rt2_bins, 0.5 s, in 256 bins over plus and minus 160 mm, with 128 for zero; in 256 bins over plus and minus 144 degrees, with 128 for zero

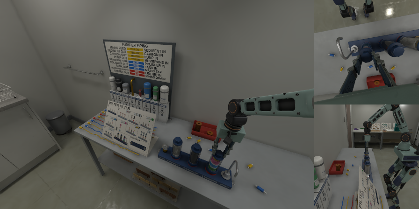R 475 48 205, 0 0 -100, -10 100 0, 36. Base. Camera -1 174 741, 75 37 -55, 44 -90 0

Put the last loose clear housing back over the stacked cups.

0 128 129 129 128 128 78 216 128 128 128
